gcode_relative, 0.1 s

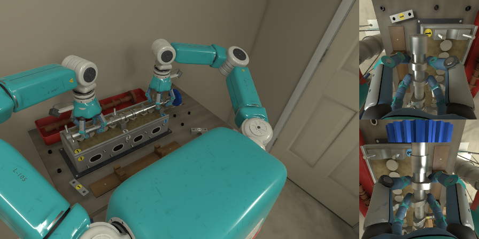R 418 -174 201, 0 0 -100, -69 73 0, 38, tips 0 -25 122, 30 0 122, 0 27 122, -25 0 122. L 425 106 201, 0 0 -100, 73 69 0, 38, tips 0 25 122, 28 0 123, 0 -26 123, -31 0 122. Base. Camera -132 300 732, 52 -57 -64, -66 -74 12

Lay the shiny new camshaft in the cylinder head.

T1 G91 G1 X22.2 Y-0.6 Z0.7 A0.0 B0.0 C0.0 S23.3
T2 G91 G1 X22.3 Y-0.6 Z0.5 A0.0 B0.0 C0.0 S23.0
T2 M100 (middle) 1.0 0.0 -1.0
